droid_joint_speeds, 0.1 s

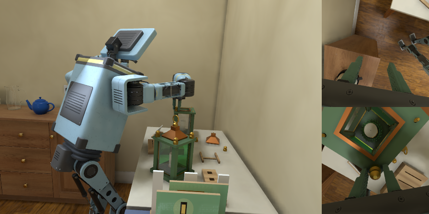R joints 114 15 -90 70 92 -92 52, 579 -75 220, 0 -1 -100, 5 -100 1, 33. L joints 137 62 -90 93 -76 111 -11, 468 401 390, 0 0 -100, -70 -72 0, 55. Torso joints 448. Base. Camera -669 -1147 622, 69 68 -24, 71 -70 5

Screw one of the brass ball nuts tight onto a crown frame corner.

[-0.07, -0.02, 0.12, -0.05, -0.06, -0.09, -2.04, 0.70, 0.00, 0.00, 0.00, 0.00, 0.00, 0.00, 0.00, 0.50, -0.001, 0.000, 0.000, 0.00]
